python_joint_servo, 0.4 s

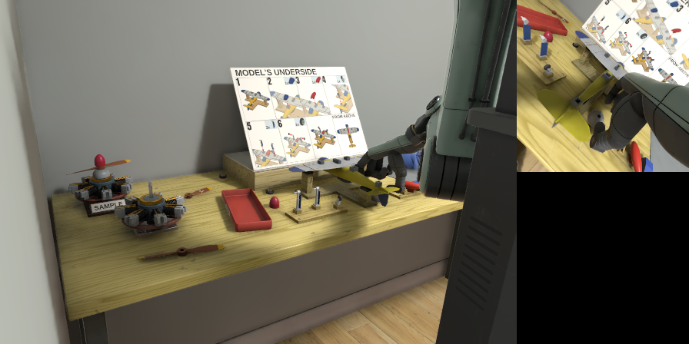R joints 35 -4 108 36 -86 -61, 465 -114 830, 2 4 -100, 87 49 4, 30, tips 22 23 129, 22 90 130, 8 53 90, -13 48 80. Torso joints 706. Camera -414 446 1196, 92 -23 -31, -24 -97 2
arm.servo_j([0.618, -0.078, 1.883, 0.625, -1.508, -1.073])
arm.gripper.move(0.030)
arm.move_thumb(0.022, 0.023, 0.129)
arm.move_index(0.022, 0.090, 0.130)
arm.move_middle(0.008, 0.053, 0.090)
arm.move_ring(-0.013, 0.048, 0.080)
torso.move(0.706)

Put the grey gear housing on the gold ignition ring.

arm.servo_j([0.617, -0.081, 1.880, 0.623, -1.498, -1.076])
arm.gripper.move(0.029)
arm.move_thumb(0.022, 0.022, 0.130)
